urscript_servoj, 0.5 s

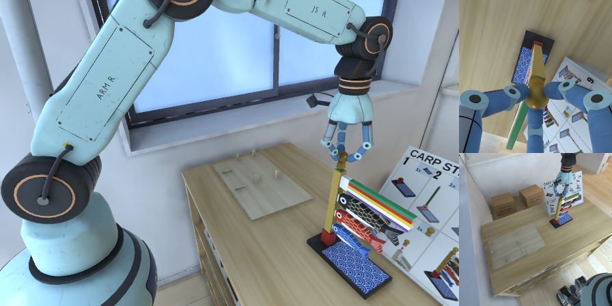R joints 7 30 76 1 67 -1, 563 -64 312, 0 0 -100, 99 -10 0, 21, tips 0 -17 146, 17 10 145, -17 9 146. Torso joints 292. Base. Camera 142 -447 606, 29 83 -47, 93 -37 -7
servoj([0.1140, 0.5268, 1.3324, 0.0138, 1.1675, -0.0163])
rq_move(217)
set_thumb([0.000, -0.017, 0.146])
set_index([0.017, 0.010, 0.145])
set_middle([-0.017, 0.009, 0.146])
set_torso([0.292])
set_base([0.000, 0.000, 0.0000])

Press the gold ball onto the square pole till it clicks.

servoj([0.1129, 0.5383, 1.3369, 0.0139, 1.1514, -0.0154])
rq_move(244)
set_thumb([0.000, -0.006, 0.141])
set_index([0.006, 0.004, 0.140])
set_middle([-0.004, 0.001, 0.139])
